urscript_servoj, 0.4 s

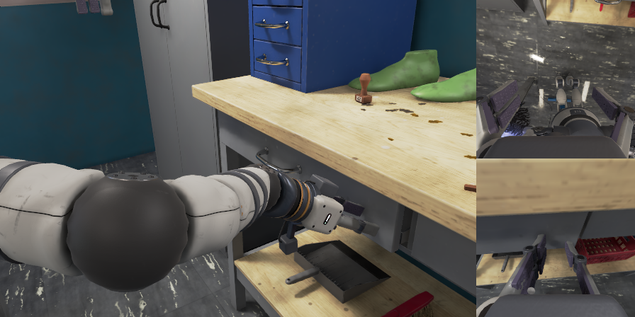R joints 120 60 65 98 -157 -43 88, 627 -361 769, 84 -14 -52, -16 -99 0, 35. L joints 170 22 76 68 -45 -115 50, 383 135 1110, 0 0 -100, 0 -100 0, 120. Torso joints 359. Camera 154 -715 1152, 50 76 -41, 83 -56 -5
servoj([2.0876, 1.0513, 1.1423, 1.7160, -2.7395, -0.7567, 1.5333]) # right
rq_move(182) # right
servoj([2.9638, 0.3832, 1.3295, 1.1888, -0.7816, -2.0092, 0.8795]) # left
rq_move(0) # left
set_torso([0.359])

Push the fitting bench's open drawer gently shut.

servoj([2.0718, 1.0399, 1.1503, 1.6965, -2.7732, -0.7515, 1.5575]) # right
